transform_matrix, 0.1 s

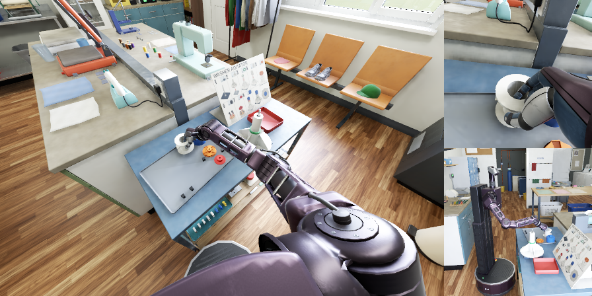R 607 -36 884, -1 53 -85, 100 2 0, 14, tips 13 20 104, 13 58 105, 5 36 63, -8 34 56, -18 32 50. Base. Head -22 51. Camera 122 -30 1422, 58 -23 -78, -37 -93 0
matrix: -0.016 1.000 -0.008 0.607 0.847 0.017 0.532 -0.036 0.532 0.002 -0.847 0.884; gripper: 0.014; thumb: 0.013 0.020 0.104; index: 0.013 0.058 0.105; middle: 0.005 0.036 0.063; ring: -0.008 0.034 0.056; little: -0.018 0.032 0.050
base: 0.000 0.000 0.000
head: -0.376 0.898

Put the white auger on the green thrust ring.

matrix: -0.015 1.000 -0.008 0.607 0.847 0.017 0.532 -0.035 0.532 0.001 -0.847 0.885; gripper: 0.009; thumb: 0.013 0.024 0.104; index: 0.013 0.053 0.105; middle: 0.005 0.037 0.062; ring: -0.009 0.034 0.055; little: -0.017 0.032 0.050
